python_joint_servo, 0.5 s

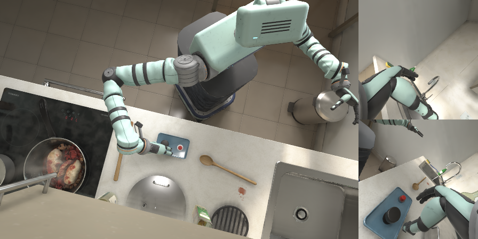R joints -47 63 67 117 145 -91 -21, 253 -485 104, 8 5 -100, 75 65 10, 59, tips 13 4 105, 18 76 105, 3 76 105. L joints 18 37 6 129 53 -36 106, 510 209 215, 43 -89 16, -89 -44 -7, 81, tips 13 10 103, 18 -89 104, 3 -89 105. Torso joints 219. Base. Camera 263 -399 1046, -8 5 -100, 51 86 0
right.servo_j([-0.815, 1.103, 1.167, 2.050, 2.534, -1.587, -0.361])
right.gripper.move(0.059)
right.move_thumb(0.013, 0.004, 0.105)
right.move_index(0.018, 0.076, 0.105)
right.move_middle(0.003, 0.076, 0.105)
left.servo_j([0.312, 0.638, 0.104, 2.255, 0.925, -0.636, 1.856])
left.gripper.move(0.081)
left.move_thumb(0.013, 0.010, 0.103)
left.move_index(0.018, -0.089, 0.104)
left.move_middle(0.003, -0.089, 0.105)
torso.move(0.219)
base.move(0.000, 0.000, 0.000)

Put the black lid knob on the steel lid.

right.servo_j([-0.854, 1.125, 1.159, 2.122, 2.498, -1.611, -0.315])
right.gripper.move(0.062)
right.move_thumb(0.013, 0.002, 0.104)
right.move_middle(0.003, 0.077, 0.105)
base.move(0.000, 0.000, 0.001)
